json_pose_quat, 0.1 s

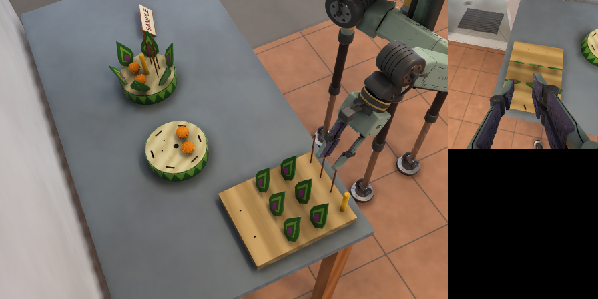R 535 404 979, 56 10 -82, 18 -98 0, 30. Base. Camera 933 844 1913, -17 -51 -84, -90 42 -7
{"arm": {"position": [0.535, 0.404, 0.979], "rotation": [0.025, -0.951, -0.089, -0.296], "gripper": 0.030}, "base": [0.000, 0.000, 0.000]}

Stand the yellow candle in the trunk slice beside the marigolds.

{"arm": {"position": [0.513, 0.437, 0.960], "rotation": [0.024, -0.953, -0.071, -0.295]}}
